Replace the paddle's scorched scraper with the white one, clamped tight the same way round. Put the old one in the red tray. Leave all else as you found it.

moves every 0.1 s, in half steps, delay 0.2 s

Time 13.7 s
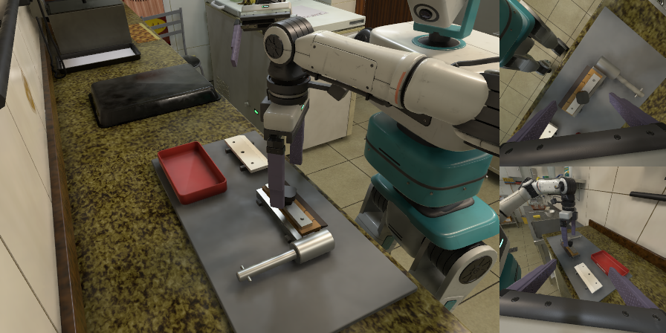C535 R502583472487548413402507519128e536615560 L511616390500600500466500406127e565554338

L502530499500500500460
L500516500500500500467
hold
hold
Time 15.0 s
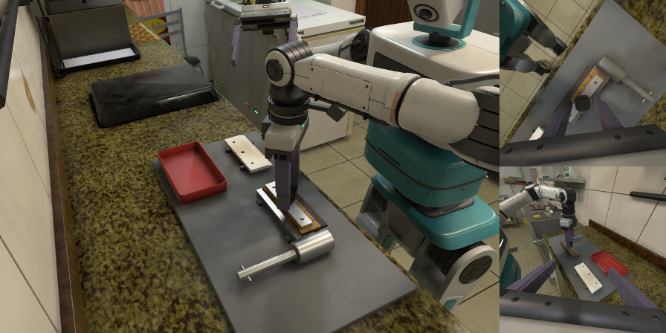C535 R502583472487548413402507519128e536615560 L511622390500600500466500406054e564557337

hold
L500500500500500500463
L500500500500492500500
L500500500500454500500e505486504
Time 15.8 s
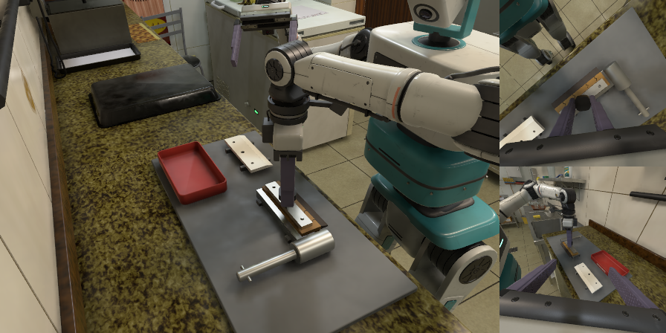C535 R502583472487548413402507519128e536615560 L511622390500600500510500401036e565554338

L500500500500394500500
L500500500500394500500e509474511
L500500500500392500500
L500500500500392500500
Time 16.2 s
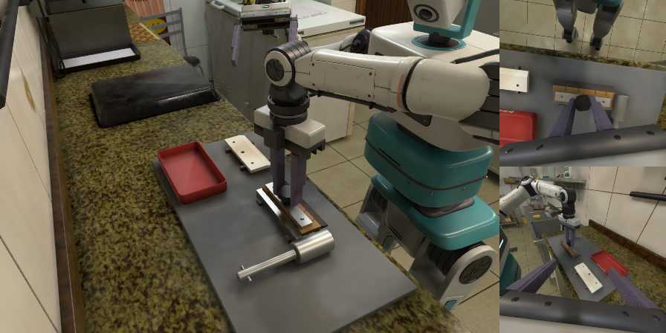C535 R502583472487548413402507519128e536614560 L511622390500600500580500440036e567548341

L500500500500394500500e512472516
L500500500500394500500
L500500500500392500500
L500500500500392500500e510472522
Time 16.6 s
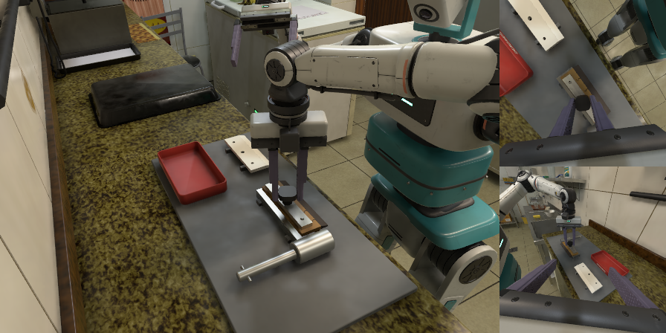C535 R502583472487548413402507519128e536615560 L511622390500600500598500518036e569542344

L500500500500394500500
L500500500500394500500
L500500500500392500500
L500500500500392500500e505484513
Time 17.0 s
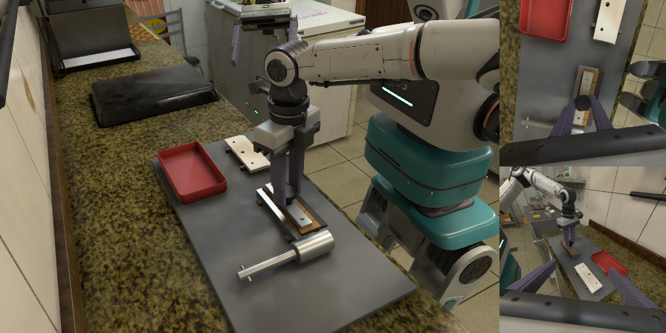C535 R502583472487548413402507519128e536615560 L511622390500600500562500578036e570538348

L500500500500394500500e501496502
L500500500500394500500e499502498
L500500500500392500500e499502498
L500500500500392500500e500500500
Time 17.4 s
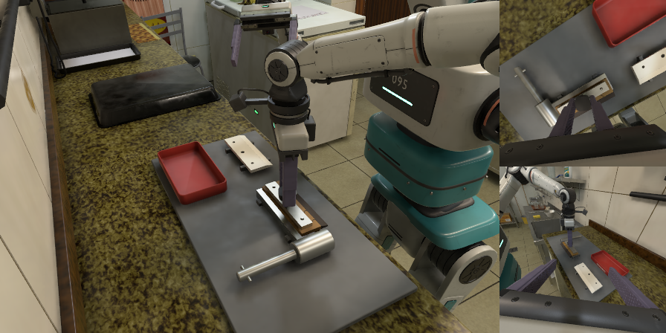C535 R502583472487548413402507519128e536615560 L511622390500600500484500599036e571535351

L500500500500394500500e500500500
L500500500500394500500e501498502
L500500500500392500500e500500500
L500500500500392500500e498504497
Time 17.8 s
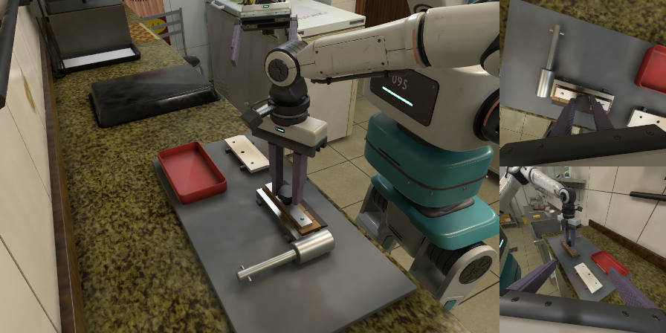C535 R502583472487548413402507519128e536615560 L511622390500600500412500547036e572535351

L500500500500400500500
L500500500500438500500
hold
hold
